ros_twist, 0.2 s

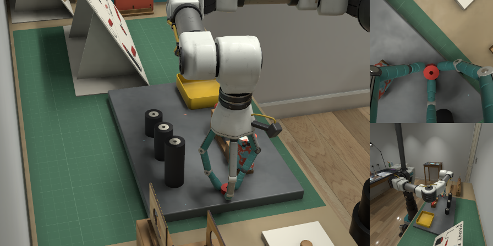R 460 61 37, 0 0 -100, 97 25 0, 23, tips 0 -18 199, 16 9 199, -15 9 199. Camera 825 937 831, -25 -79 -56, -96 28 2

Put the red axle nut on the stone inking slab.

twist: {linear: {x: -0.001, y: -0.002, z: 0.041}, angular: {x: 0.00, y: 0.00, z: 0.00}}
gripper: {position: 0.026}
thumb: {thumb_x: 0.000, thumb_y: -0.010, thumb_z: 0.002}
index: {index_x: 0.002, index_y: 0.005, index_z: 0.000}
middle: {middle_x: -0.008, middle_y: 0.006, middle_z: 0.001}
